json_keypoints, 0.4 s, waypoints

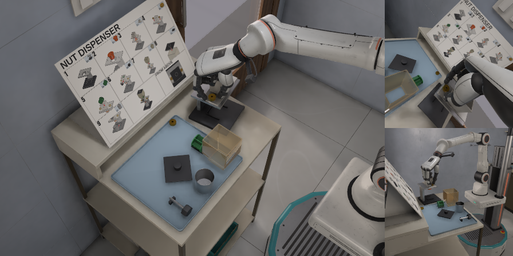R 617 157 161, 0 -3 -100, 90 44 -1, 12, tips 12 42 177, 31 89 178, 10 63 99, -14 59 88, -31 58 79. Camera 114 838 1138, 38 -45 -81, -76 -65 0
{"arm": {"points": [616.6, 160.3, 280.9, 602.6, 149.9, 161.1, 631.8, 164.1, 160.8], "thumb": [12.4, 42.4, 176.9], "index": [30.9, 88.9, 178.5], "middle": [9.6, 63.4, 98.8], "ring": [-14.2, 58.6, 88.3], "little": [-30.9, 58.1, 79.2]}}

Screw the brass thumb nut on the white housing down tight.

{"arm": {"points": [615.4, 160.9, 281.6, 607.3, 152.9, 161.7, 625.7, 161.9, 161.7], "thumb": [9.7, 58.7, 175.8], "index": [35.1, 73.1, 176.6], "middle": [9.6, 63.2, 97.0], "ring": [-14.2, 58.6, 88.5], "little": [-30.0, 58.2, 78.3]}}
